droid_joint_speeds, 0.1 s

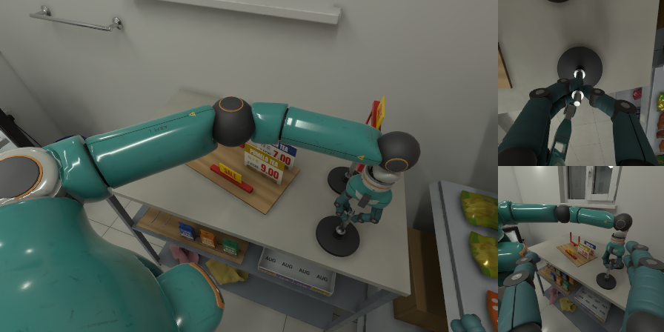R joints 9 53 33 137 124 -59 55, 321 -196 1170, 33 94 -7, 94 -33 8, 126, tips 0 -75 146, 12 74 147, -12 74 147. L joints 101 21 -75 54 -90 89 -17, 565 -12 940, 1 2 -100, 32 -95 -1, 0, tips 0 9 144, 12 -5 144, -12 -12 146. Torso joints 470. Base. Camera 177 -114 1487, 38 53 -76, 82 -57 1

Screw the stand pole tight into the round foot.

[0.00, 0.00, 0.00, 0.00, 0.00, 0.00, 0.00, 0.00, 0.000, 0.000, 0.000, 0.000, 0.000, 0.000, 0.000, 0.000, 0.000, 0.01, -0.05, -0.02, -0.06, 0.01, 0.04, -1.78, 1.00, 0.000, 0.000, 0.000, 0.000, 0.000, 0.000, 0.000, 0.000, 0.000, 0.000, 0.000, 0.000, 0.00]
